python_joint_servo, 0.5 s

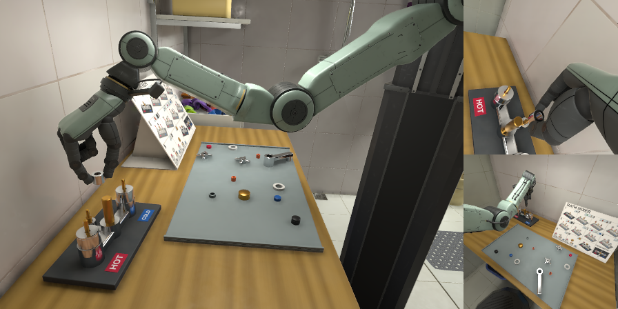R joints 39 47 67 19 -83 -29, 705 -408 164, -1 1 -100, 99 -13 -1, 10, tips 20 34 148, 21 72 150, 8 54 75, -14 52 67. Torso joints 641. Base. Camera 896 143 456, -67 -62 -41, -69 72 5
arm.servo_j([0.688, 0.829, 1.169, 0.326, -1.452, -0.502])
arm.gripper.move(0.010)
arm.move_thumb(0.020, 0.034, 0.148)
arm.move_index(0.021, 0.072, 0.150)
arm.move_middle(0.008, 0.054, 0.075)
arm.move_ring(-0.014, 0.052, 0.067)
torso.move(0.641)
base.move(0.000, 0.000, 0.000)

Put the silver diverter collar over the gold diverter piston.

arm.servo_j([0.697, 0.904, 0.849, 0.387, -1.234, -0.660])
arm.gripper.move(0.000)
arm.move_thumb(0.021, 0.043, 0.146)
arm.move_index(0.023, 0.063, 0.148)
